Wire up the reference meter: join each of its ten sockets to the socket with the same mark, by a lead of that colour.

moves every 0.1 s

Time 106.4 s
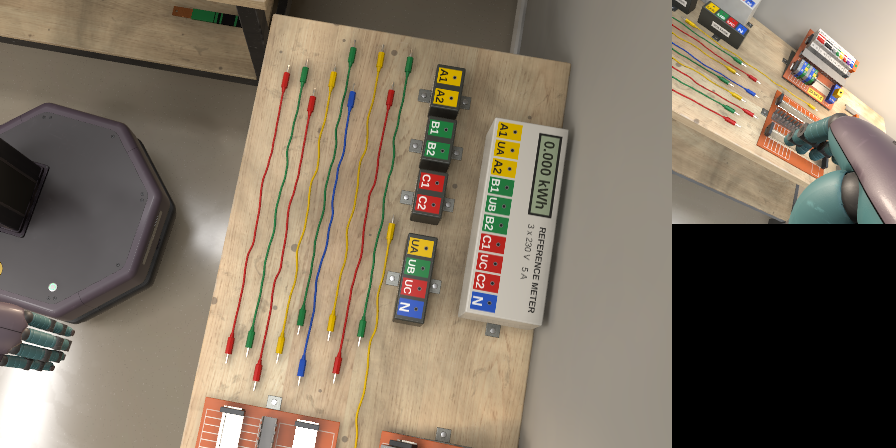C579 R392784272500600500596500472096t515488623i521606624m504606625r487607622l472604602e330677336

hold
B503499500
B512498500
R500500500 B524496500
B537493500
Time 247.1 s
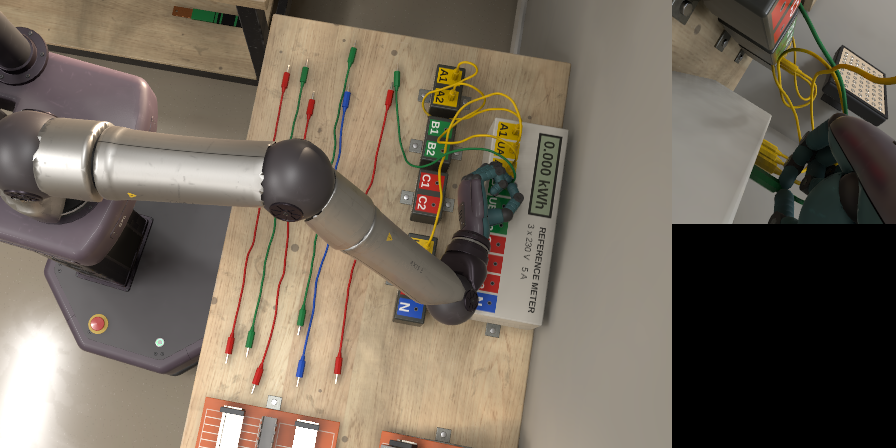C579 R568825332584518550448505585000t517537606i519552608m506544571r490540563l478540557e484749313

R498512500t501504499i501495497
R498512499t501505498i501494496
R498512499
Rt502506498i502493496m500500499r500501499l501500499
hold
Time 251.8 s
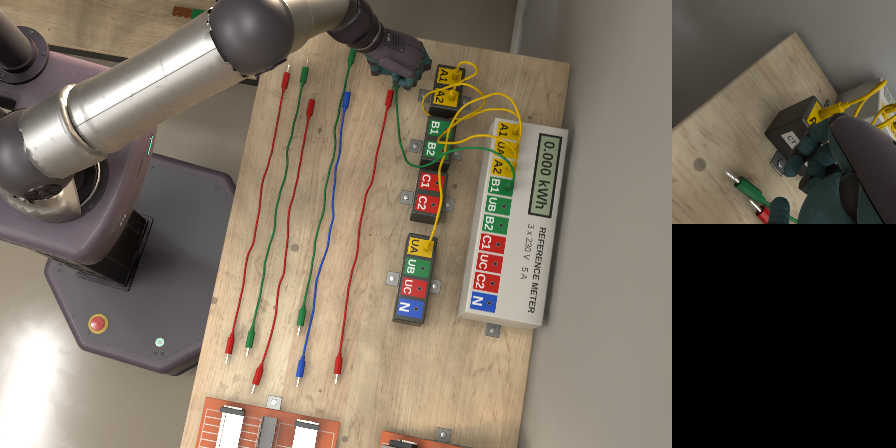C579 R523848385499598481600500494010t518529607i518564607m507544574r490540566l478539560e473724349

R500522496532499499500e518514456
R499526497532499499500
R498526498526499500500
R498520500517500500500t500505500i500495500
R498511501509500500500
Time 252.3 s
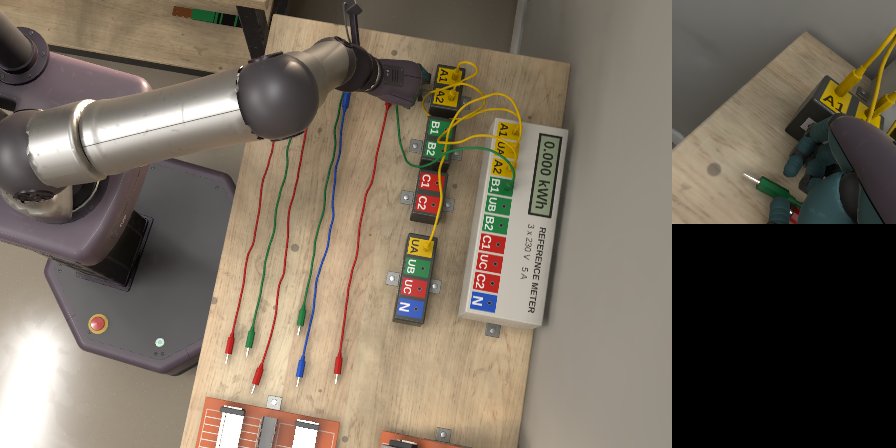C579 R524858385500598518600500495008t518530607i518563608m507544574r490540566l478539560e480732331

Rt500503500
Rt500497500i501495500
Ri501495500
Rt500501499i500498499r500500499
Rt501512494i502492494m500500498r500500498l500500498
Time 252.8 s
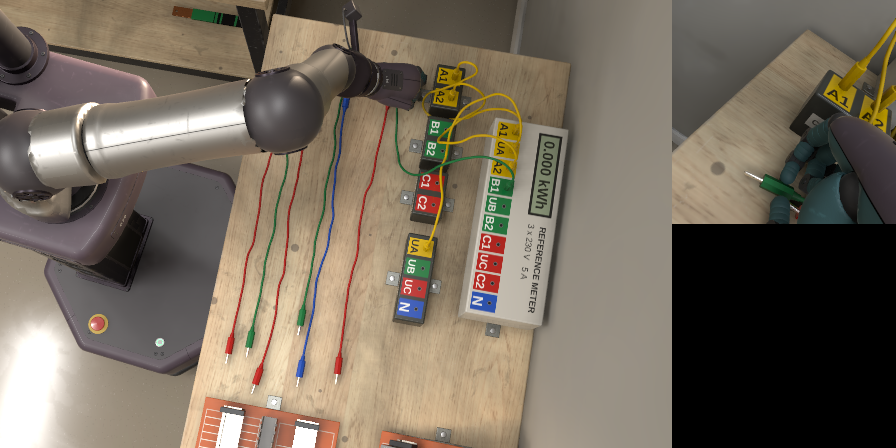C579 R524859385501598521600500495005t518530607i519556608m507544574r490540566l478539560e481734329

Rt502522488i503484488m500500497r500500497l501500497
Rt503525484i505479483m500500497r500500497
Rt502520488i503482487m500500497r500500497l501501497
R499494499t502523485i504479485m500500497r500500497
R499485499t502524484m500500497r500500497l500500498
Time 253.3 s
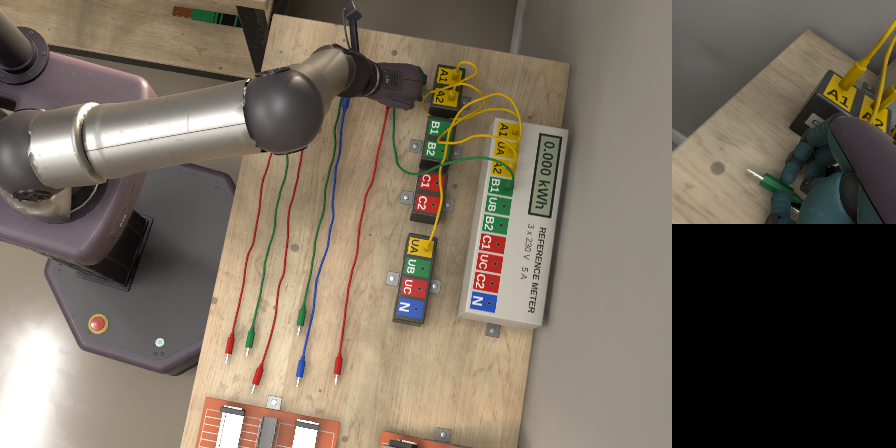C579 R524859385501598521600500495000t519535607i519556606m507544569r491540562l479540555e481734329

R499476499t503524483i505479485m500500497r500500497l500500498
R499471499t503525482i505478484m500500497l500500498
R499474500t502525481i505478483m500500497r499501497l500501498
Rt503526480m500500497l500501498
R499492500t503526479i506477481
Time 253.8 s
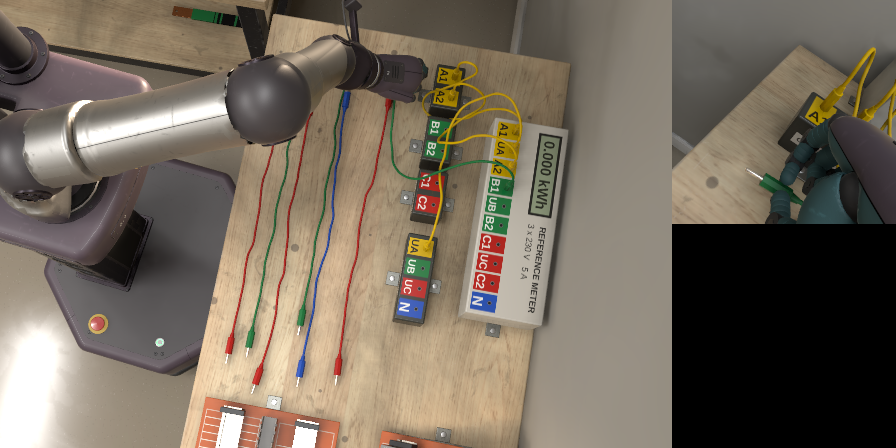C579 R524850385501598521600500495000t518535607i519555607m507544565r490540558l479540553e478725329

Rm500501498r500501499l500501499
hold
hold
R499509499r500501499
R499519499
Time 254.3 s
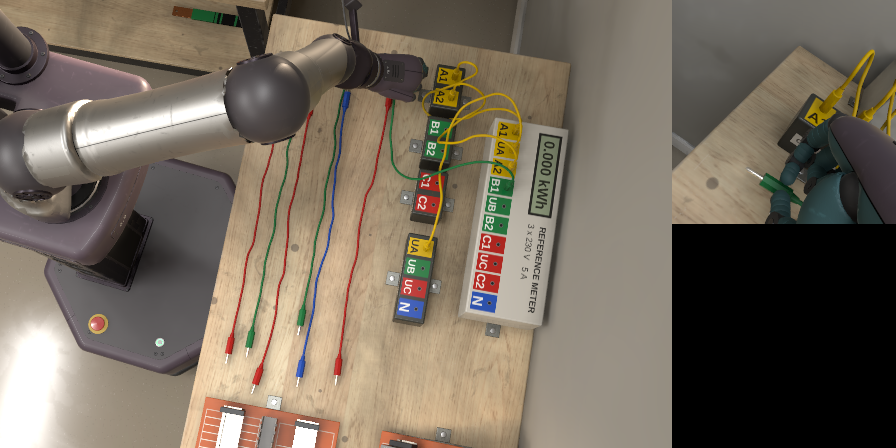C579 R524851385501598521600500495000t519535607i519556607m507545563r490542556l478541551e478725330

R498527499
R499528499t502521485i504482487r500501500
R498520499500499500500t500508496i501493497r500501500
R499511499t500499500i500501500r500499500
R499503499t500496500i500503500r500499500
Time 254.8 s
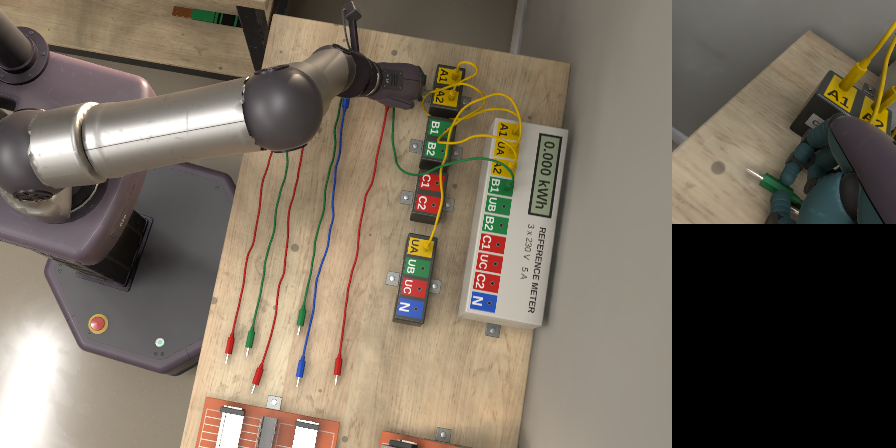C579 R524859385501598521600500496001t519534607i519556608m507545563r490542556l478541551e481733330

Rt500494500i499505499
Rt499492500i499509500m500499505r500499504l500499501
Rt499495499i499507500m500499506l500498505
Rt499499500i499504501m500500507r500499507l500499504
Rt500502500m500500506l500499503
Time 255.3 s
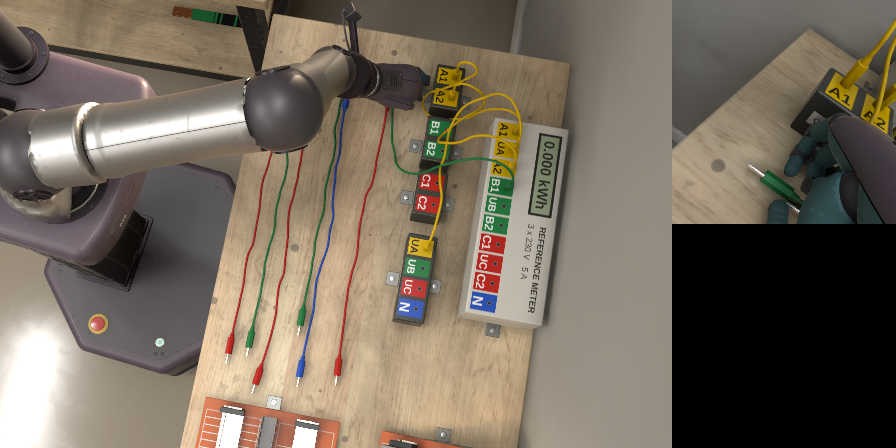C579 R524860385500598521600500496012t518527607i517565608m507544569r490540562l478540555e481734330

Rt500502500m500500505r500500504l500500502
Rt500505500i501495500m500500504r500500503l501499504
hold
Rt500504500i501494500
Ri501495500
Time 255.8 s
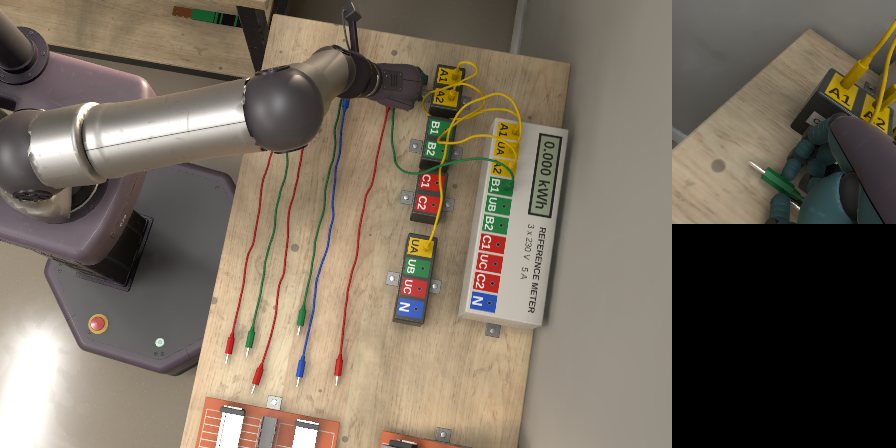C579 R524860385500598521600500496004t518532607i518560608m507544574r490540566l479539559e481734330

Rt499502500i500495500
Rt500500498i500497498
Rt501509494i502491493m500500498r500500498l500501498
Rt502516490i503485489m500500497r500500497
R499498499m500500497l501500497
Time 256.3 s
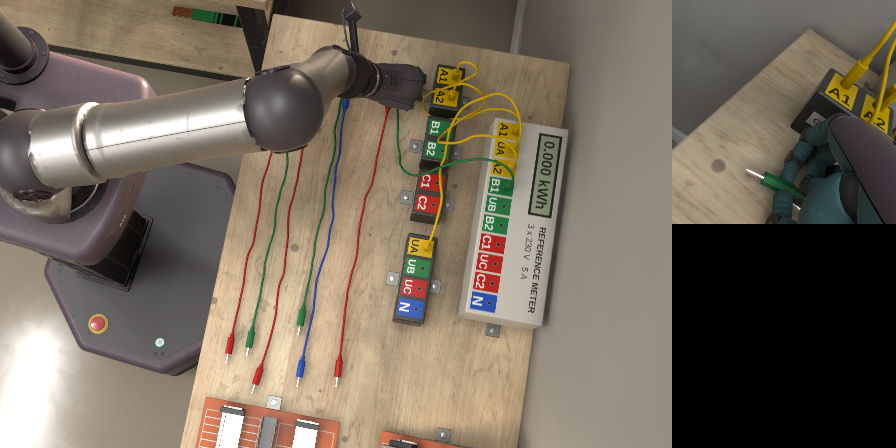C579 R524860385500598521600500496000t518535604i520556606m507544572r490540564l479540558e481734330

R499490500t501511495i501488494m500500497r500500497l501501498
R499480500t501510496i501489495m500500497r500500497l501500498e495485498
R499472500m500500497l500500498
R499471499m500500497r500500497l500500498
R498479499
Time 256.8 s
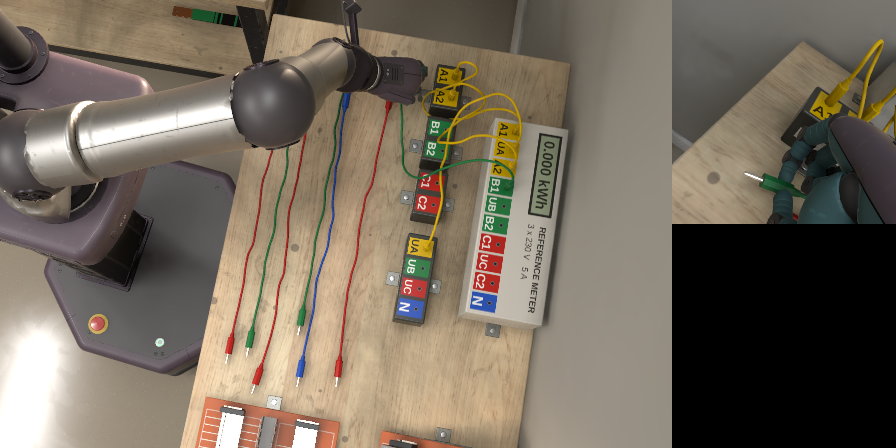C579 R524852385501598521600500496000t517535606i520556607m507544567r491540560l479540554e479728329

Rt502511494m500500497r500500497l500500498
R499495500
Rm500500497r499501498l500501498
hold
hold
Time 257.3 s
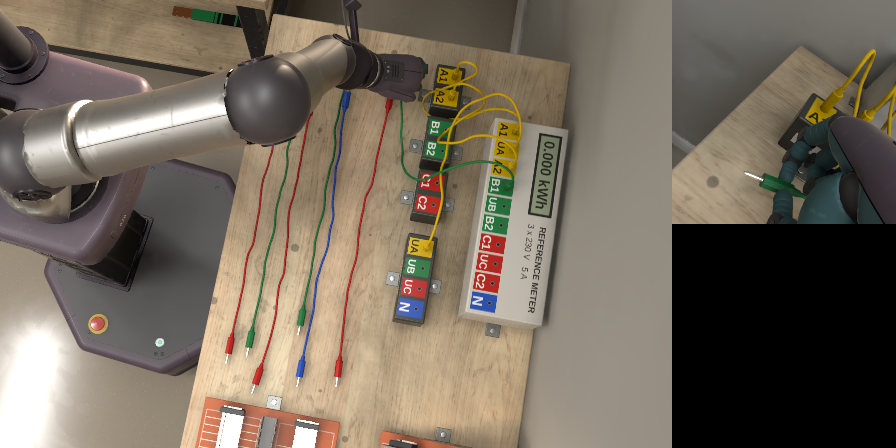C579 R524850385500598521600500496000t517535606i520556607m507544564r490541557l479541552e478725329

R493499499500498499500i501489493m500501499r500501499l500501499
R486500498500494499500
R473502497500488500500
R463504497500483500500t502511494r500502499
R452507497500478500500
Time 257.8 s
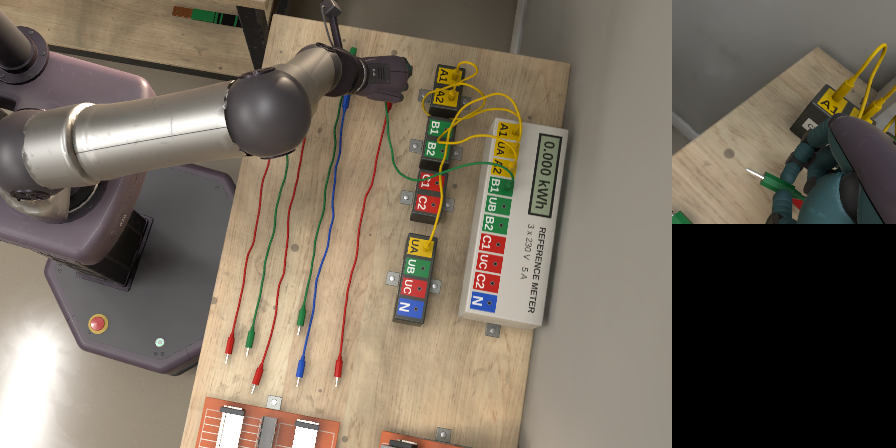C579 R517850385499598520600500507000t518535605i519556607m507545563r490542556l478542551e478725325

R447509497500476500500
R447512497501476500500
R451514497501478500500t502512494i503488493e506520472
R462515497501483500500t501511495i502489494e506522478
R474514498500488500500t501508496i502491495e506520484
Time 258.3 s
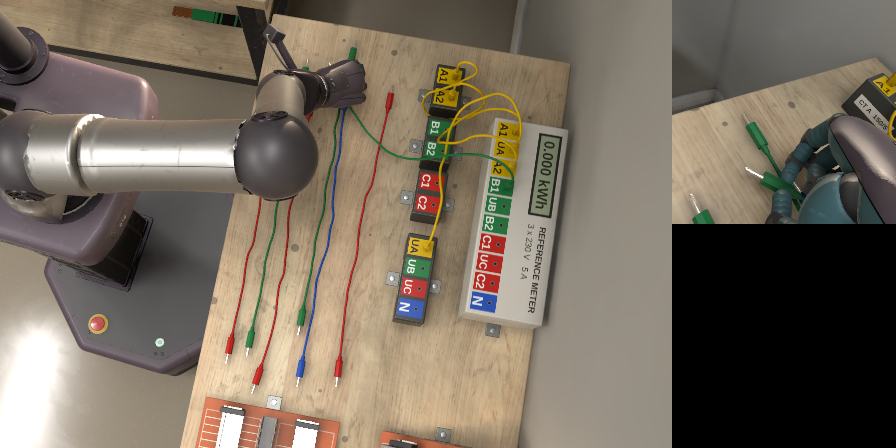C579 R496856384492598519592500539000t518535606i520556608m507545563r490543556l478542551e480731315

R487510498t500503499i500497499e504513492
R494505499t500499500i498501500e502507497
Rt501497501i499503500e501503499
Rt500495500i499505499
Rt500493500i499508499m500499505r500498504l501498502
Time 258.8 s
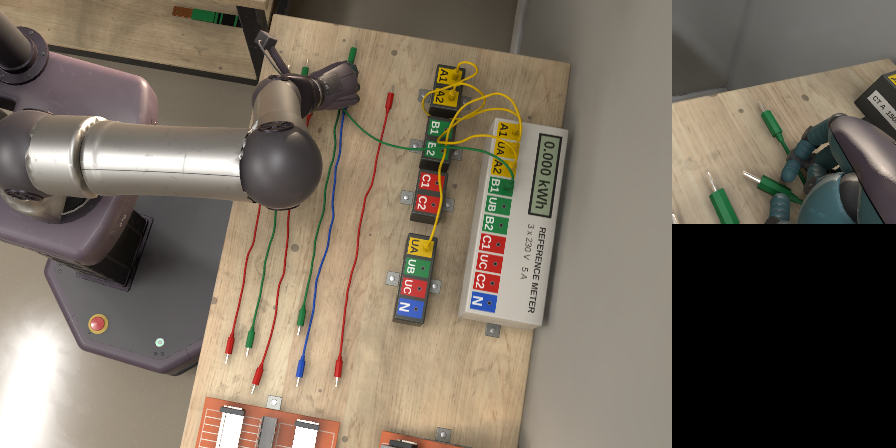C579 R494858384492598519591500542007t518531606i518560607m507545563r490543556l478542551e481734313

Rt499497500i499506500m500500506l500498505
Rm500500506r500498507l500499504
Rm499500506l500499503
R499495499499500499500t500501500r500499504l500500502
R499490500497500498500m500499504r500500502
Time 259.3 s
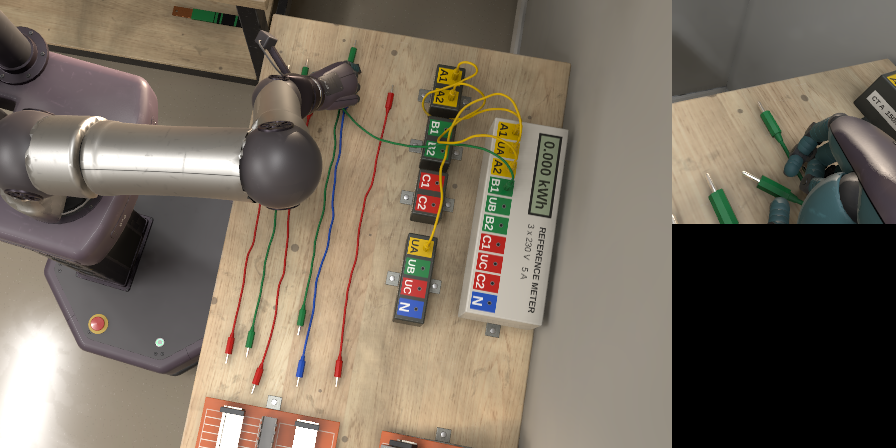C579 R494858384492598518591500542011t518529606i518565608m506544572r490540564l478540556e481734313

R499483500489500494500r500500502l500500502
R498478501480500490500r500500502
R498476502473500487500l501500502
R498477502472500486500
R498482501476500488500
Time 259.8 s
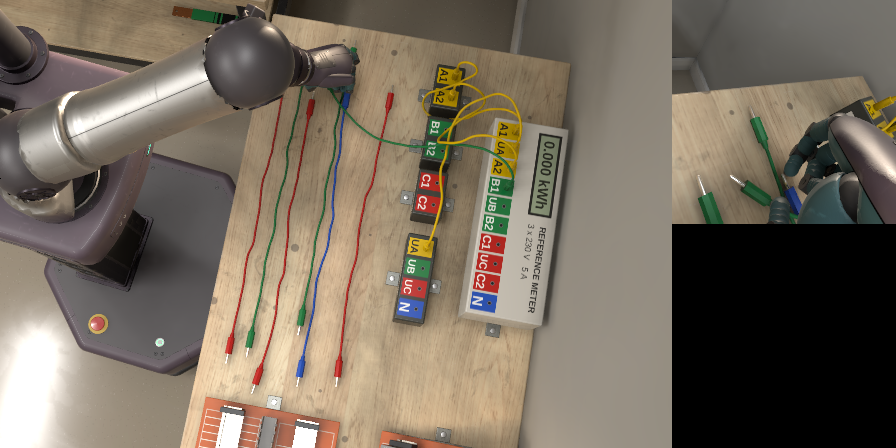C579 R494851384504600493591500542010t518529606i518565608m507543574r490540566l479540559e473718338

R498487500482500491500l500499501
R499493499489500495500
hold
hold
hold
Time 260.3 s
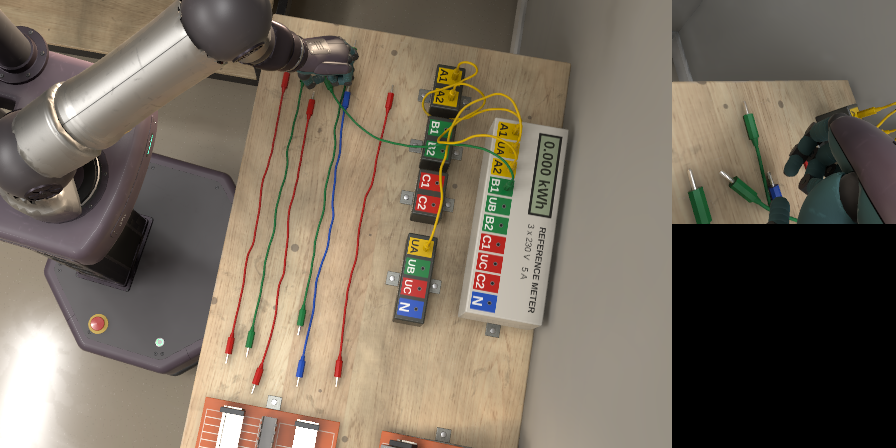C579 R494848383511597477590500543010t518529606i518565608m507543574r490540566l479539560e468714350

hold
R499503500505497504500
R499507500512494509500
R499517499521490518500
R499524499527486524500e535536410
R499528497525487523500e532545411
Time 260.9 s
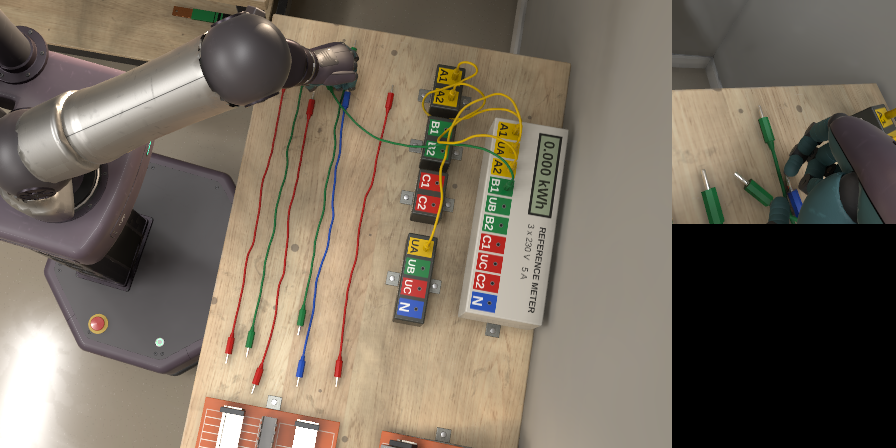C579 R494852384497600495586505551010t518529606i518565608m507543574r490540566l479539560e474719334

R499526497519490518500t500505500i501495500
R499517498511495510500
R498509500i500495500
Ri500495500
Rt500499500i500495500
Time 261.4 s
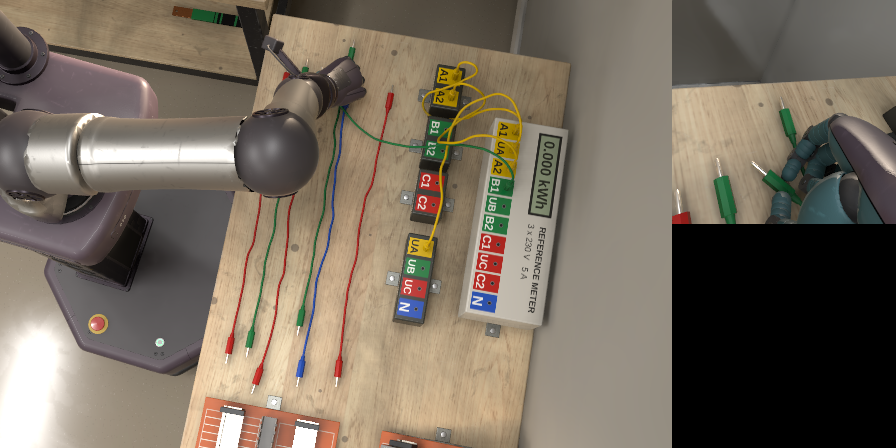C579 R493859385482598511580508560002t518534606i518559608m507543574r490540566l479539560e480731316

R499500499t500496500i501495500
Rt501508496i502491495m500500499r500500499l500501499
Rt502520489i504483488m500500497r500500497l501500497
R499498499t504529481i506478481
R499491500t504527482i505478481m500500497r500500497l501501497
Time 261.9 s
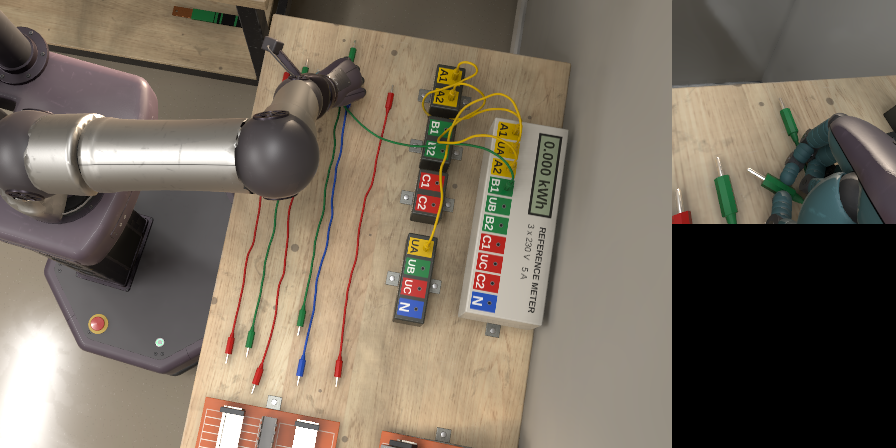C579 R493859384481598512580508559000t518535606i519555608m507544572r490540564l479539557e480731315

R499481500t504527481i506476480m500500497r500500497l501501497
R499473500t504526482m500500497r500500497
R499470499m500500497r500500497l500500498
R499478499
R499487499i506475479m500500497r500501497l500500498
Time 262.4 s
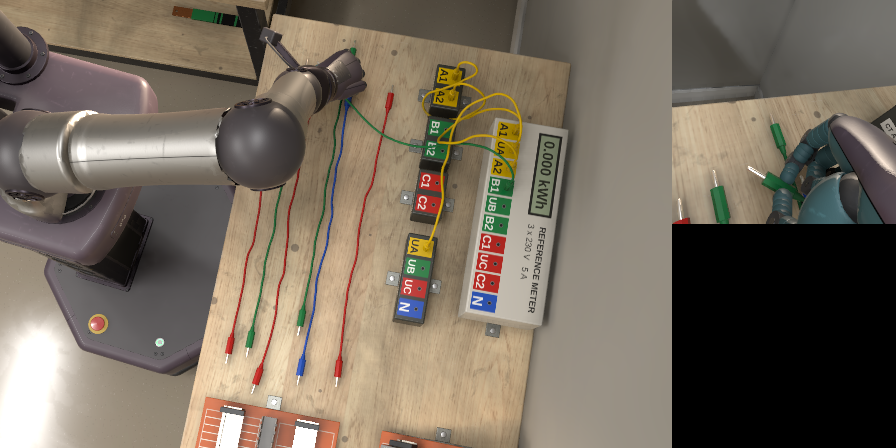C579 R493851385482598512580508559000t518536606i519556608m507544568r491540560l479540554e476722316

hold
Rm500500497l500501498
Rr499501499
hold
Ri506475478m500501499r499501499l500501499
R499497499500499500500
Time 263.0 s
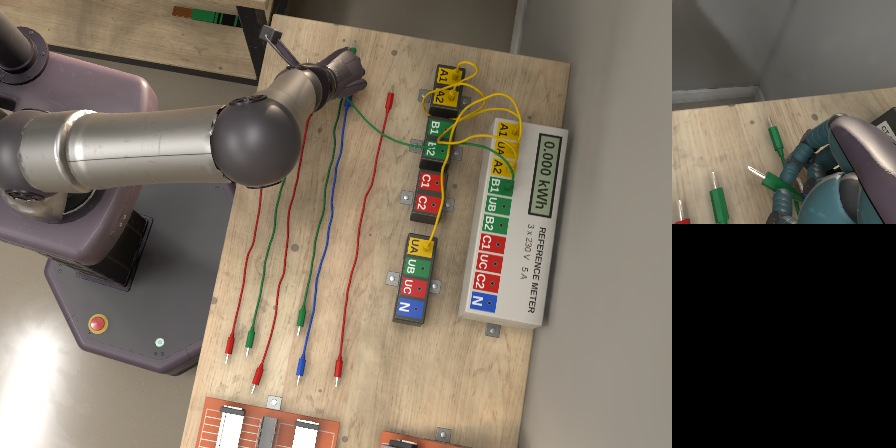C579 R493849384481598512580508559000t518536606i519556608m507544564r490541557l478541551e475721316

R501489498498497499500
R505479497495494496500m500501499r500502499
R514469493490487491500
R522463490485480485500
R529463486481474479500
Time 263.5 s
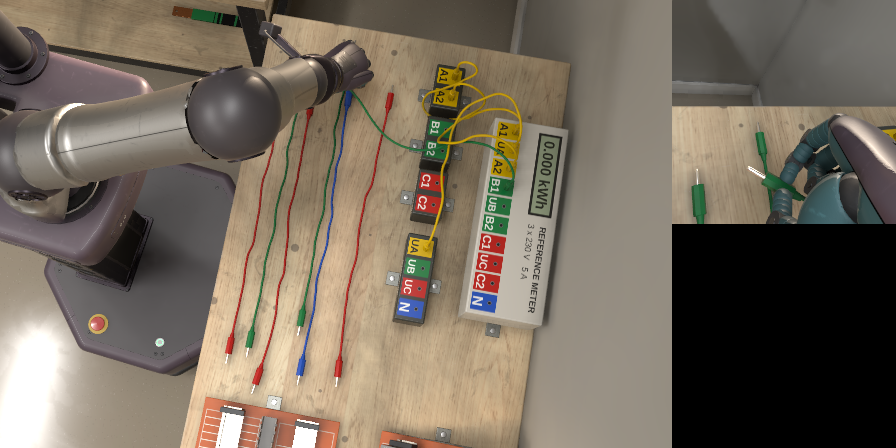C579 R497841382489599501573508568000t518536606i519556608m507545563r490543556l478542551e469710322

R532467484480470475500
R534471483481469472500
R535475482483468471500
R534479481486469470500
R533482481488468468500
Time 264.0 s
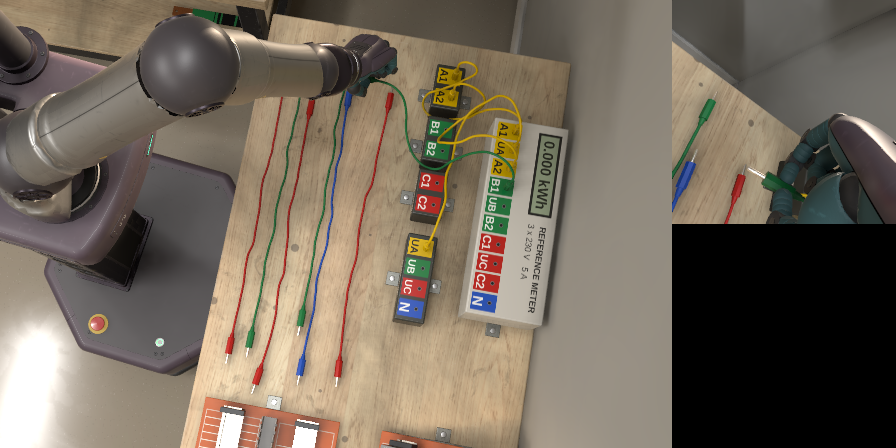C579 R513830374531593478540508591000t518536606i519556608m507545562r490543556l478542551e461700329

R533484480491469467500e509509464
R534485481494468467500e514516454
R534487480497469467500e517525444
R534489480500468466500e517532439
R534492480503469466500e517540437
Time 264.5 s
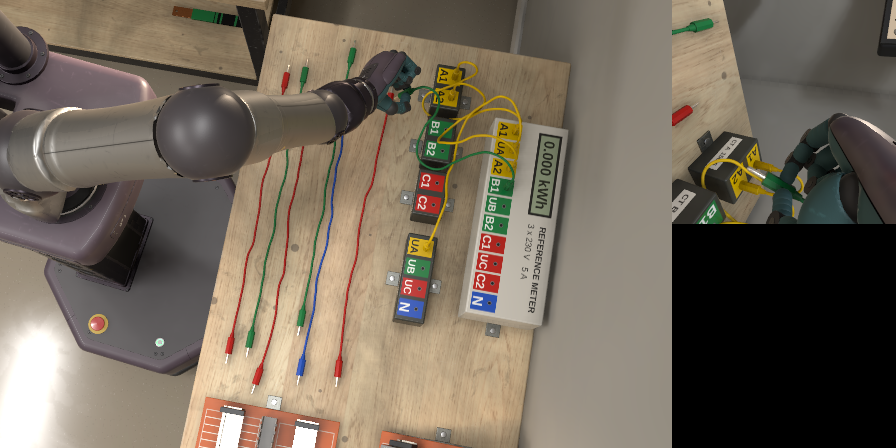C579 R527824368572569491505508600000t518536606i519556608m507545562r490543556l478542551e465706311

R533494480506469467500e516546441
R532498481508470469500
R528503482508472472500
R521509486507478478500
R513512490506484485500
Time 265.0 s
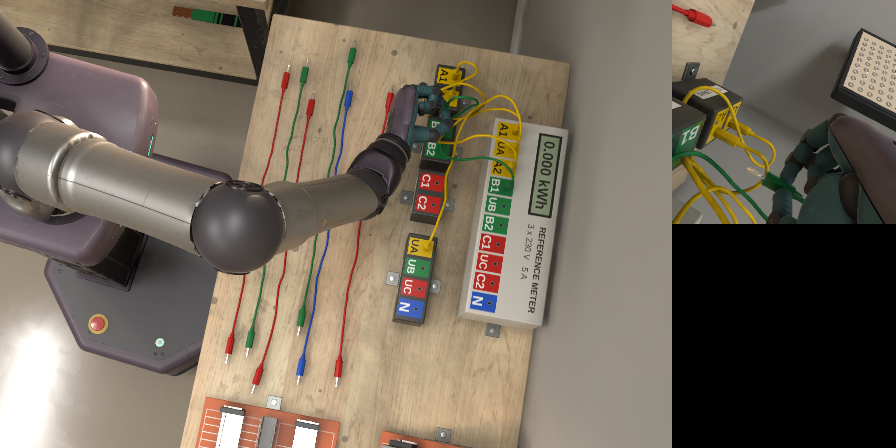C579 R543821361590528532464507593000t518536606i519556608m507545562r490543556l478542551e471725292

R506510494504491492500
R502505497
hold
hold
hold
hold
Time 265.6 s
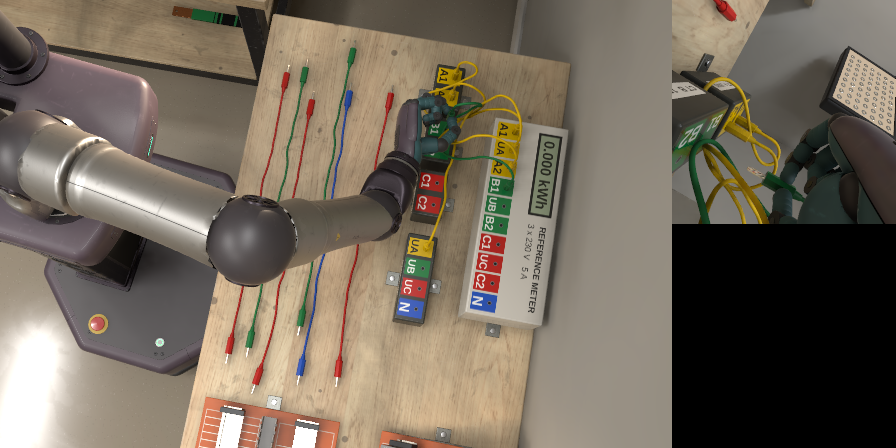C579 R545824360589520540458507590000t518536606i519556608m507545562r490543556l478542551e473732291

hold
R499503500
R499508500
R499517500500499500500
R499523500t504527480i506474479
R499523500
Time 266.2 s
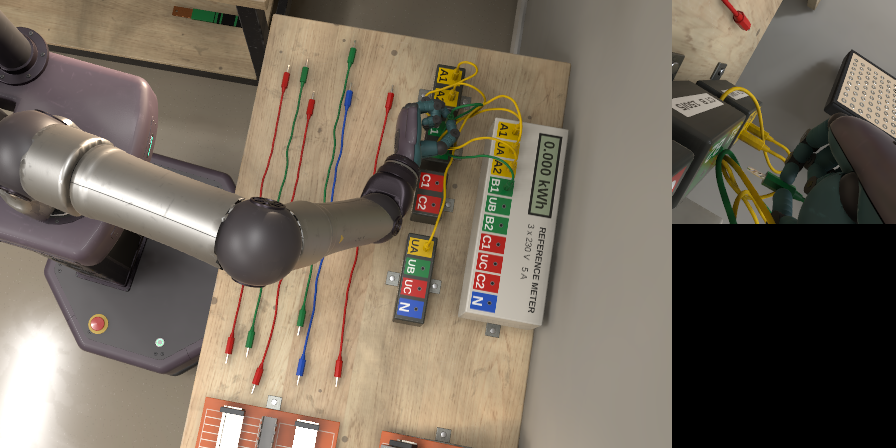C579 R545829360589520541457507590000t518536606i519556608m507545562r490543556l478542551e475735291

R499519500
R499514499
R498511499
hold
R499503499t504527479i506473477
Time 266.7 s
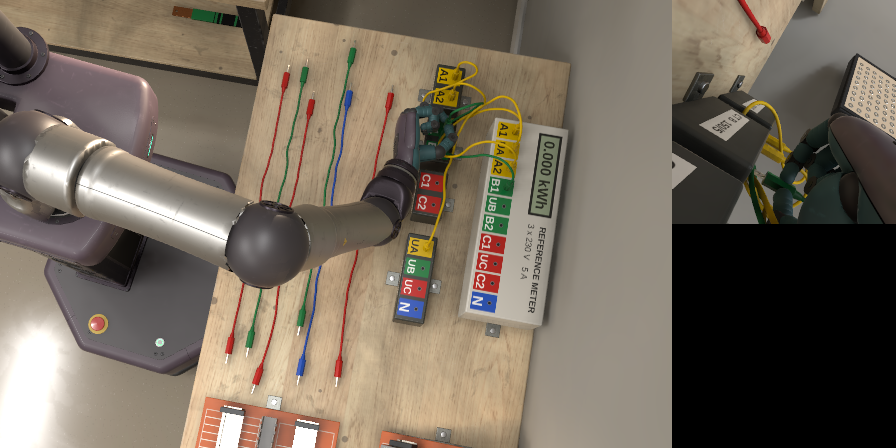C579 R545835360589520541457507590000t518537606i519556609m507545562r490543556l478542551e477741291

hold
hold
hold
R499502499
R499504499
R499507499
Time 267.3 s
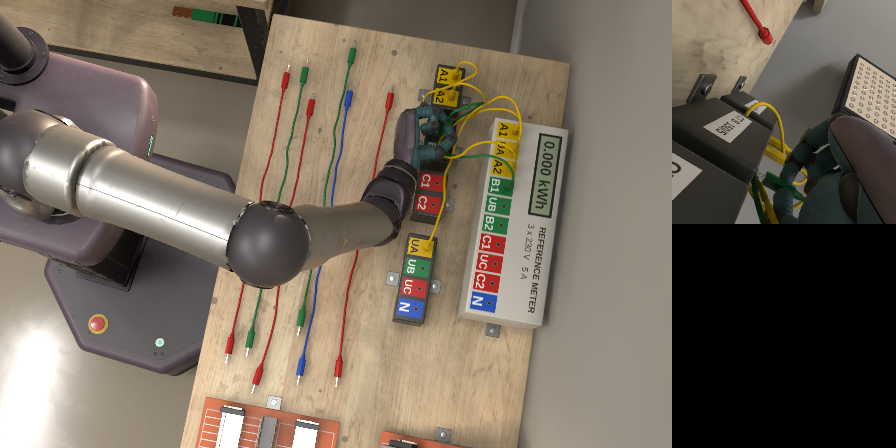C579 R545835360589520541457507590000t518537606i519556609m507545562r490543556l478542551e477742291

R498509499
R498511499
R498512499
R498513499
R498515499
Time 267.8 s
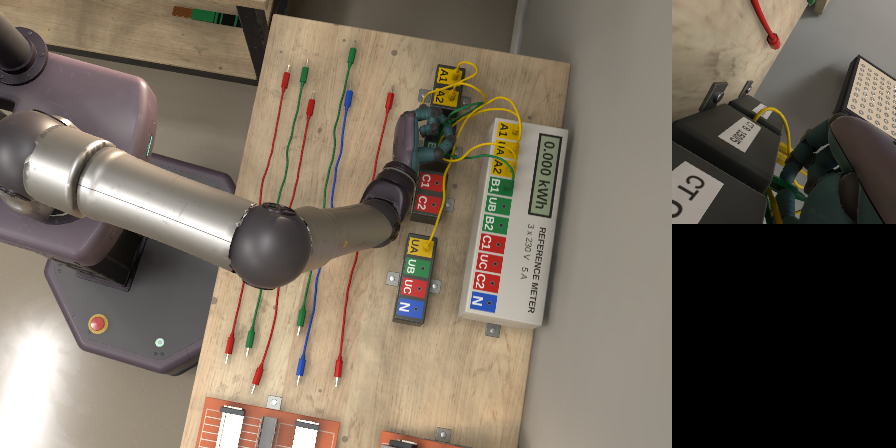C579 R545838360589520541457506590000t515537606i519556609m507545562r490543556l478542551e478744291

hold
hold
R498504500
R499499500
R499498500
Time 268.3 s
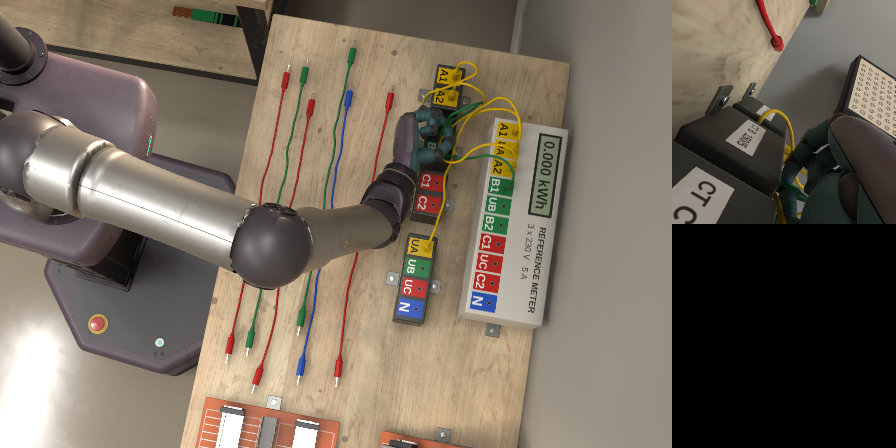C579 R545839360589520541457506590000t514537606i519556609m507545562r490543556l478542551e478745292

hold
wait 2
R499499500t506525482i506475480m500499501r500499501l500500501
Rt504514492i503486489m500499505r500498503l501499503
R499498500t503500499i500501497m500499508r500499505l501498507
R499497500t502494501i499507499m499501508r500498506l500498505e499500497
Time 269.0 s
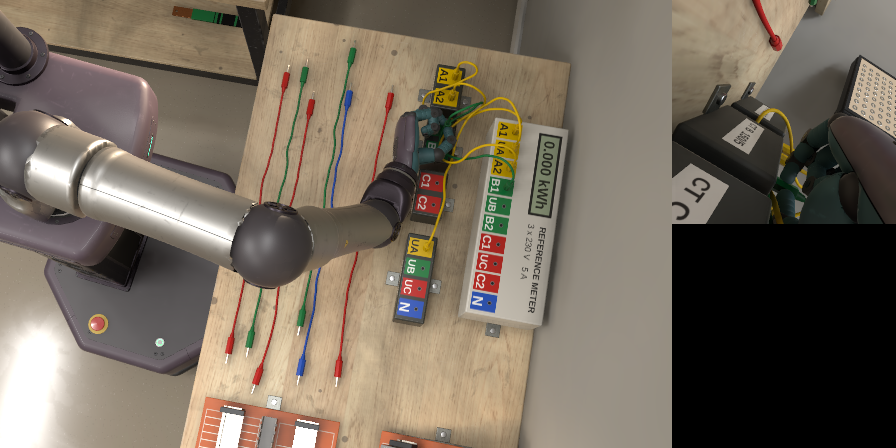C579 R545838360589521541457506590000t516537606i518556609m507544565r490542558l478541553e478744291

R499493500t502493502i499507499m500498505r500499504l500499503
R499488500t501493502i499507500m500499504r500500502l500500502
R499484500t501497500i500502500m500499503r500500502
R499483500t500500499r500500502
Rr500500502l501500501
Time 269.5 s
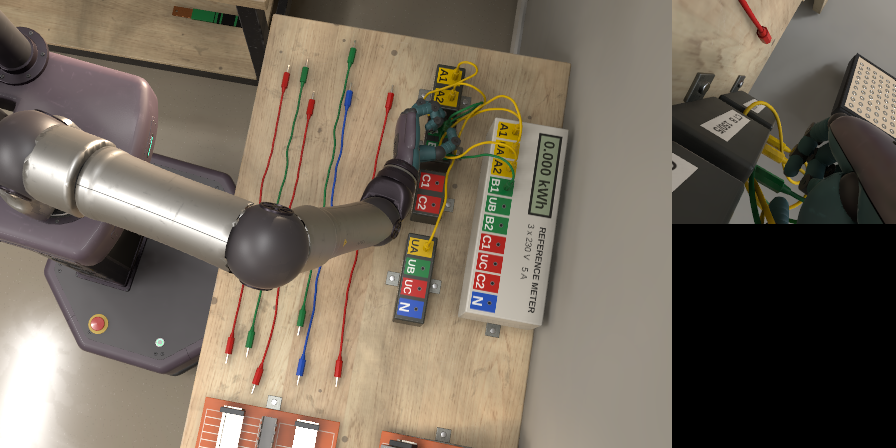C579 R545835360589520541457507590009t518529607i518565607m506543574r490541564l478540558e476741291

R499493499i500499500r500500502
Rl500500501
Rt500505500i500495500r500499501
hold
Ri501495500
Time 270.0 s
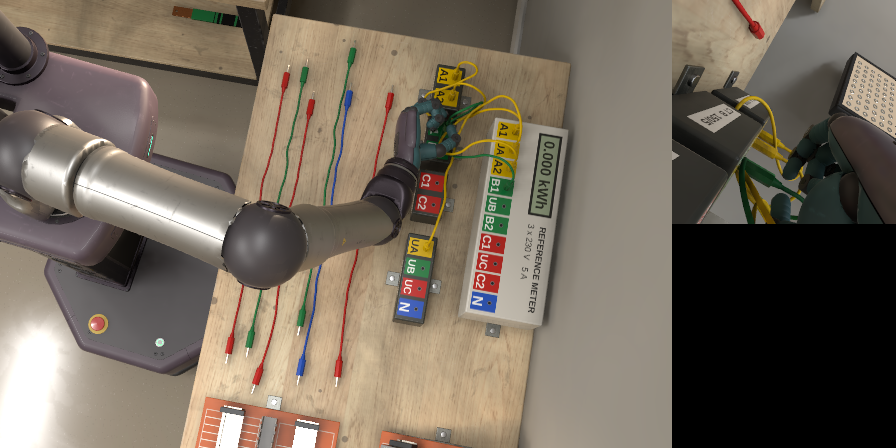C579 R545832360589520541457507590003t518534607i518561608m506543574r490540566l478540559e476739291

Ri501495500
Rt500501500i501495500
Rt500501500i500495500
Rt500502500i500495500
Rt500503500i500495500
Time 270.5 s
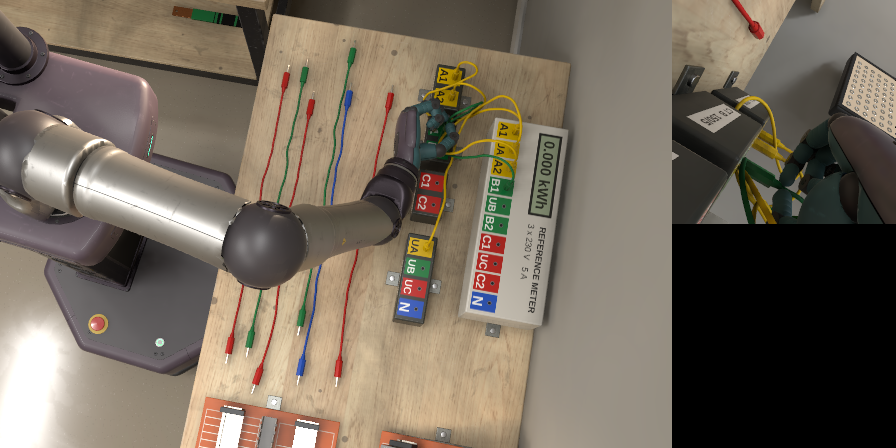C579 R545832360589520541457507590000t518536607i519554608m506543574r490540566l478540559e476739291

Rt500503500i500501500
Rt500505499
Rt500505499
Rt500505499
Rt501504498i501496498
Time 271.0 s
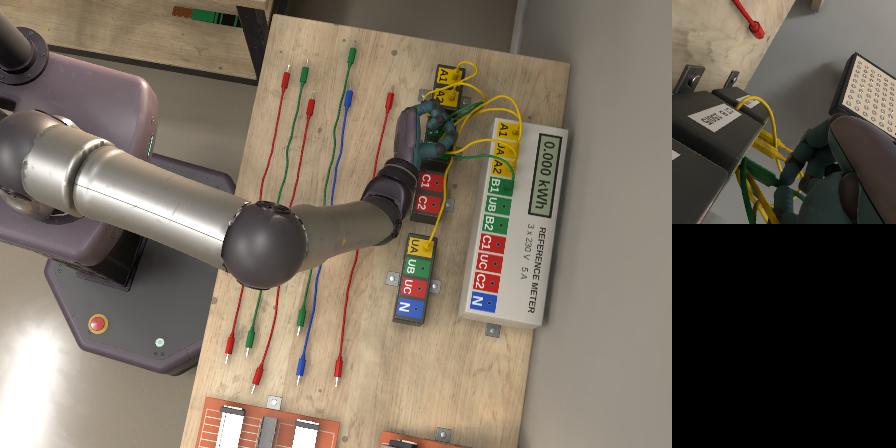C579 R545832359589520541457507590000t517540607i519556608m506543574r490540566l478540559e476739291

Rt501511493i502488493m500500497r500500498l501500498
Rt502513491i503486492r500500497
Rt502512492i502488493m500500497l501500497
Ri501488493m500500497r500500497
Rt502513491i503488492m500500497r500500497l500500498
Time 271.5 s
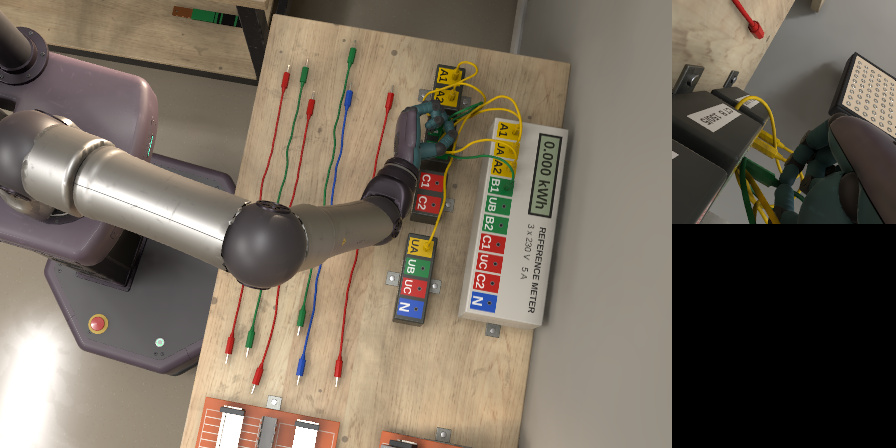C579 R545832360589520541457507590000t518541606i519554608m506543571r490540563l479540557e476739291

Rm500500497r500500497l500500498
Rm500500497r500500497l500501498
Rt502515490i503486491m500500497r500500497l501501498
R499501500m500500497r500501498l500501498
R498504500t502516489i503485490m500501498
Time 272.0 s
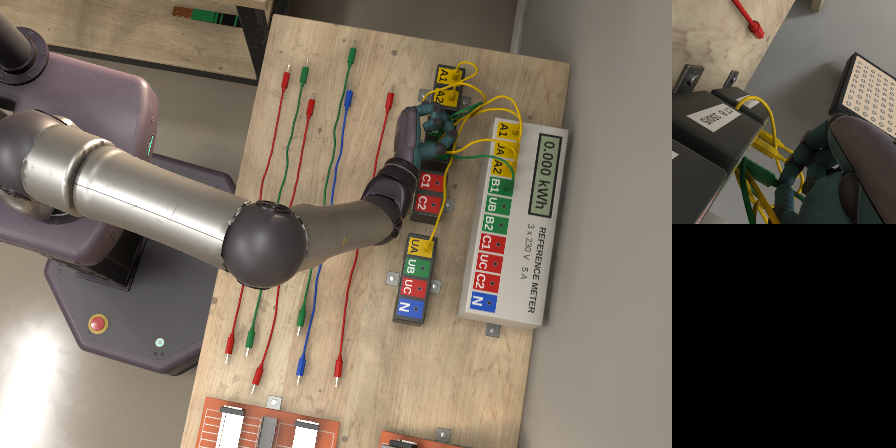C579 R545832360589520541457507590000t518541606i519553608m506544566r490540559l479541553e476739291

R498507500r500502499
R498510500t503517488i504484489
R498513499m500500501
R498515499t503518487i504483488
R497516499t503519487
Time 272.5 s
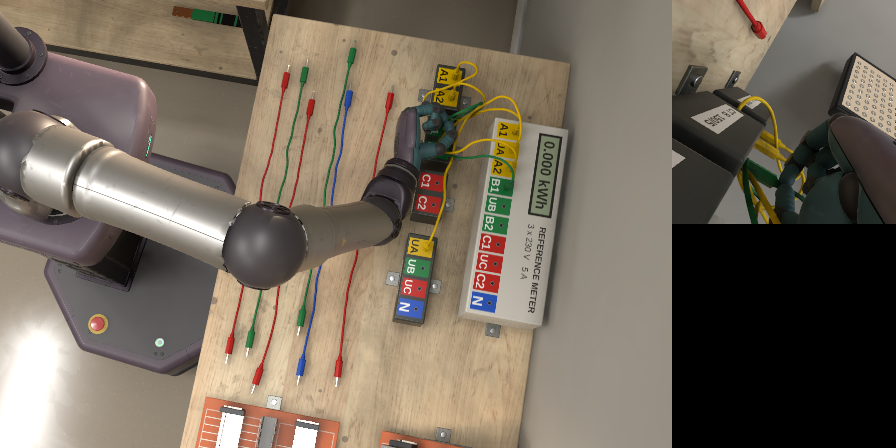C579 R545833360589519541457507590000t517541606i519554608m506544565r490542558l478541553e477741291

Rt504519486i504482487
Rt506520486
Ri504480485
Rt508521485i505480485m500500499
hold
Rt508522484i505479484r499501500
R497513499
R497514499t508523483i505478483
R497515499
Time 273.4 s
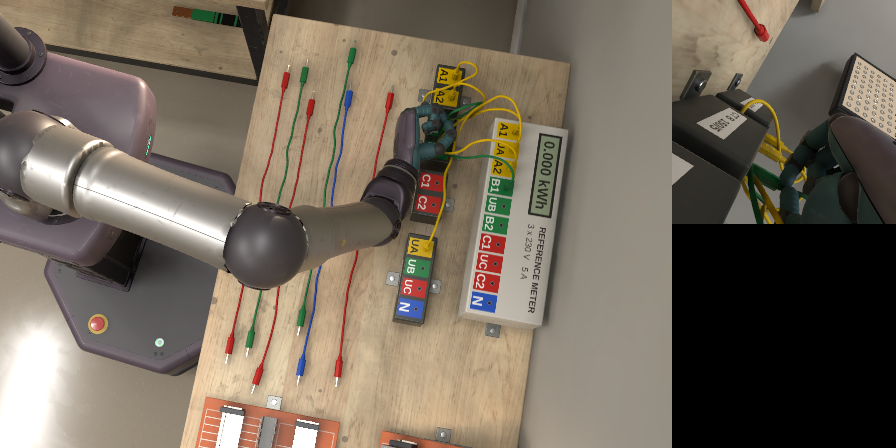C579 R545834360589519541457506590000t513541606i519554608m507544565r490542558l478541553e477742291

R497516499t509524482i506477481r500500499l500501499
hold
hold
Rt509525481i506476480m500501499
hold
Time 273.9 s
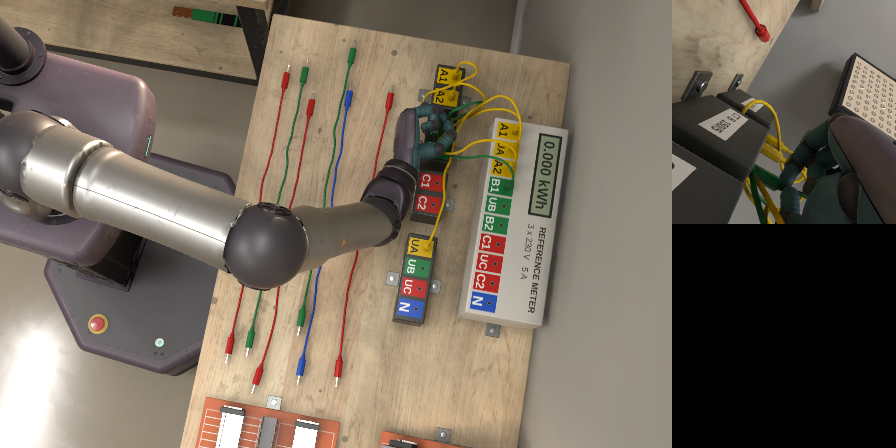C579 R545834360589519541457506590000t512541606i519554608m507544564r490542557l478542552e477742291

Rt510526480i507475479r500501499
hold
hold
R496517499t510526479i507475478m500500499l500500499
R496518499
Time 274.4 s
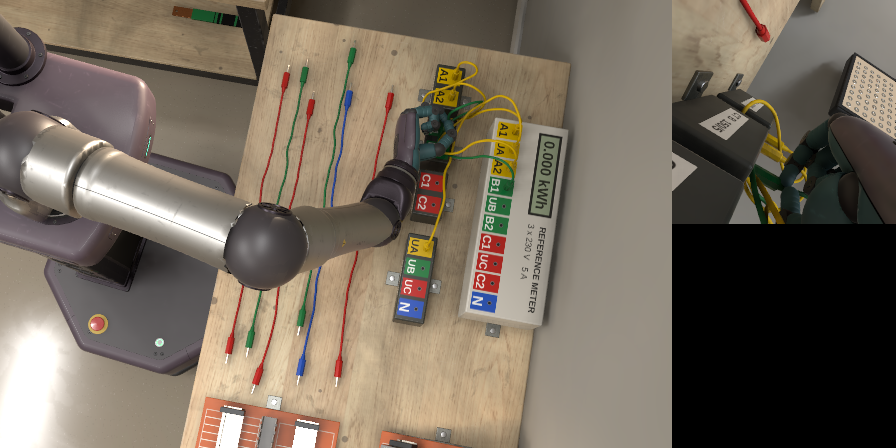C579 R545834360589519541457506590000t512541606i519554609m507545564r490543556l478542551e477742291

R496519499
R496521498
hold
hold
hold
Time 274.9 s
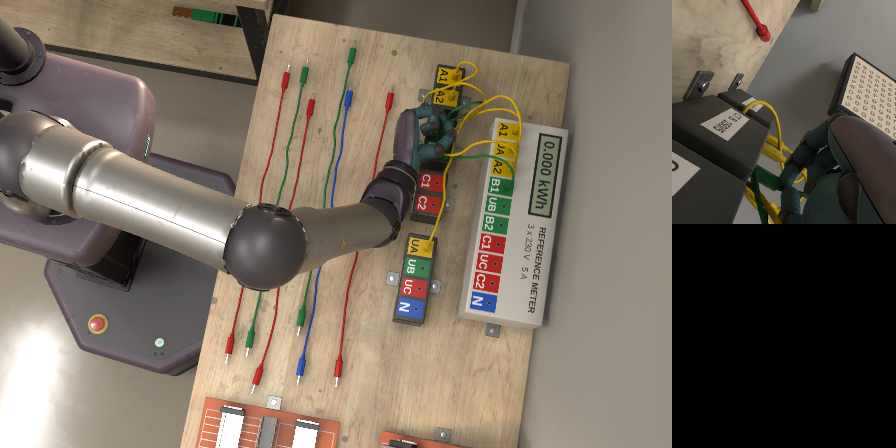C579 R545834360589518542457506590000t512541606i519554609m507545563r490543556l478542551e477743291

hold
R497510499
R498502500
R498500500t509519486i505482485m500500502r500499502l501500501
R498500500t506503496i501497495m500499504r500499503l501498505
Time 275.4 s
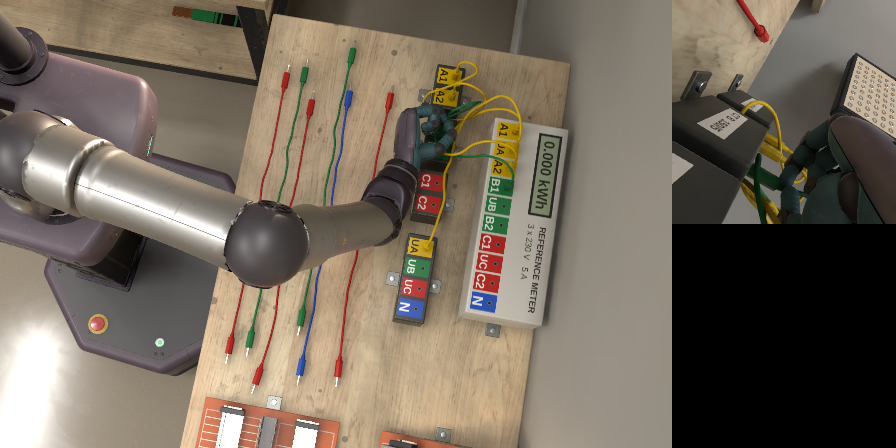C579 R545834360589520541457506590000t512541606i519553608m507545564r490543557l478542551e477741291

R497500499t505490500i499510499m500497508r500498508l500498506
R496500498t505488502i499512500m500499509r500498507l501498507
R489496494499499500500t505488502i498512501
R482491487499498502500t502494501i499505501r500499503
R471486475496495507500t500499500i499500500m500500502l500500501
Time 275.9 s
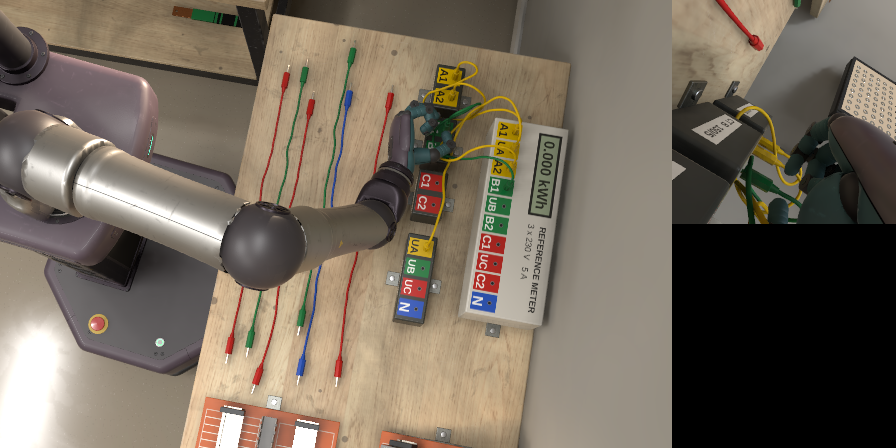C579 R541833358588522542456507589012t518528607i517566608m507544573r490540565l479539559e476738290

R462485463493492513500i500498500
R456487453489488519500
R454492447486486524500
R455496445483484526500
R457499445481483526500
